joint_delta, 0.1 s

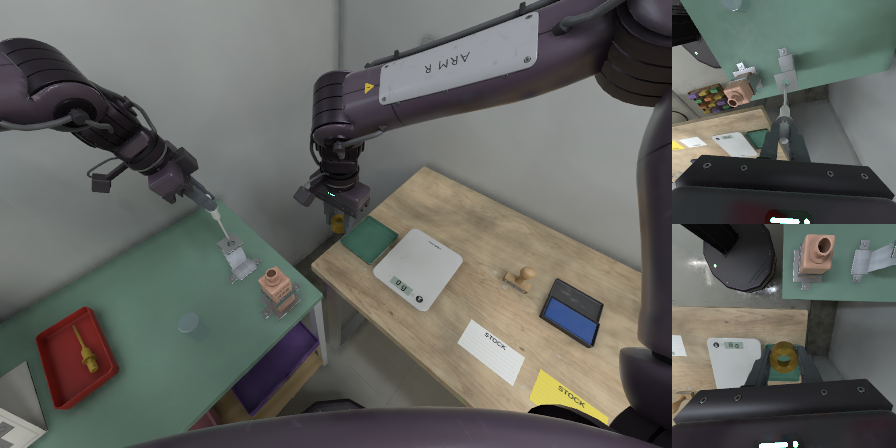R joints 126 9 -129 95 -55 33 -145, 495 -39 210, 0 0 -100, 66 75 0, 36. L joints -43 132 39 101 -50 33 77, 536 233 260, 13 -32 -94, 93 38 0, 13. Torso joints 822. Base. Camera 133 -4 648, 63 -5 -77, -8 -100 0

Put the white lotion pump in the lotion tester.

R500500500501500500500464 L545502519530469521531487 B500500500
